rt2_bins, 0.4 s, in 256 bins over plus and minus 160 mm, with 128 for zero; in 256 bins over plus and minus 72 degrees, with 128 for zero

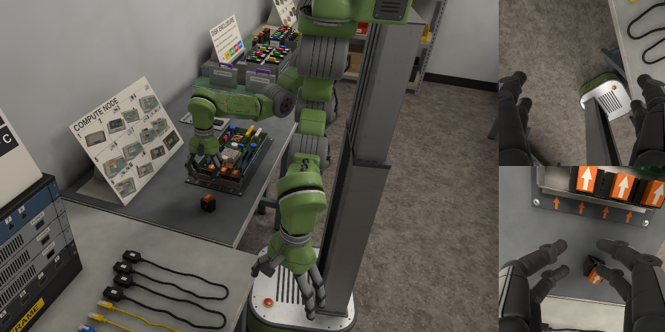R 397 133 93, 1 0 -100, -100 0 -1, 33, tips 18 -24 147, 18 25 147, -18 25 146, -18 -25 146. L 115 607 179, 0 0 -100, 81 -58 0, 126, tips 18 74 147, 18 -74 147, -18 -74 147, -18 74 147. Base. Camera 157 1145 863, 8 -81 -58, -99 -12 4

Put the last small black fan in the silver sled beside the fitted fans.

0 125 153 128 128 128 189 187 128 128 128 128 128 128 128 128 128 128 128 128 128 128 128 128 128 128 0 128 128 128 128 128 128 128 128 128 128 128 128 128 128 128
